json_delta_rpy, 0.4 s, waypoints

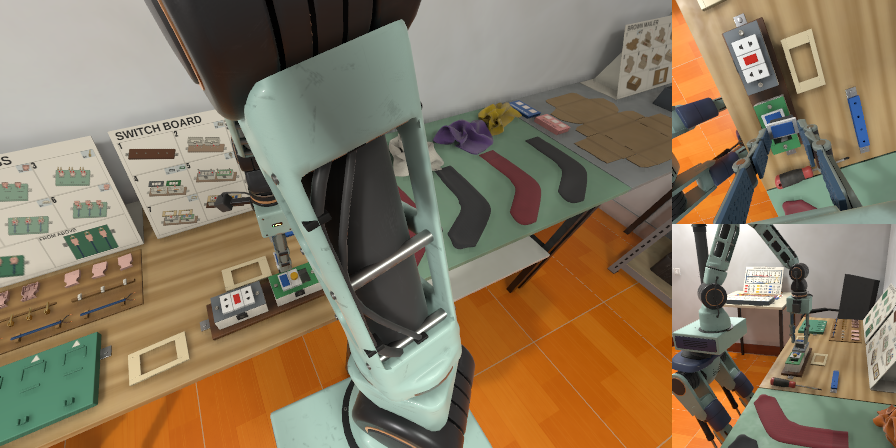R 392 70 142, 1 1 -100, 100 -4 1, 43. Base. Camera -8 105 688, 60 -25 -76, -38 -93 0

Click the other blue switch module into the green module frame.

{"arm": {"position": {"x": -16.0, "y": -44.1, "z": -20.9}, "rotation": {"roll": -0.5, "pitch": 0.2, "yaw": 4.0}, "grip": 0.24}, "base": {"forward": -0.1, "left": 0.0, "turn_left": 0.0}}
